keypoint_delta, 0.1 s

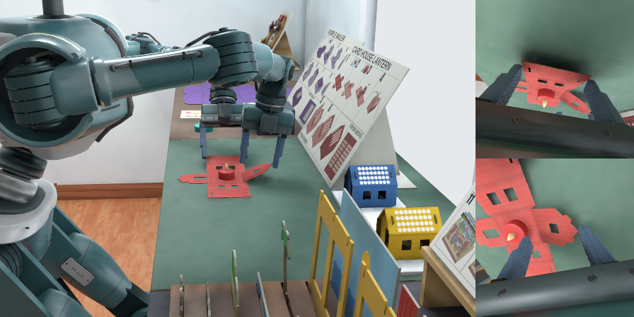R 49 416 1281, -17 99 -1, 98 17 7, 66. L -31 434 1387, 4 84 -54, 100 0 7, 89. Base. Camera 462, 0 31 95, 100 0 0

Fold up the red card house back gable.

R479481499511504501502498501 L500500500498499500507500500 B500500500
